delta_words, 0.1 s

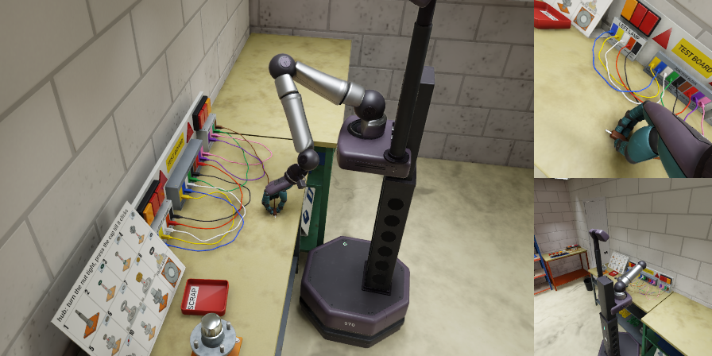R 32 1195 1322, -1 99 -10, -100 -1 1, 7, tips 15 36 124, 24 58 125, 7 59 124, -10 42 56, -22 41 51. Base. Camera 2070, 0 62 78, 100 0 0

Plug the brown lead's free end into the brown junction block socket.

R left 1 up 12 tipaway 0 close 7t503523490i497488495m499490496r500502499l501500500 B500500500
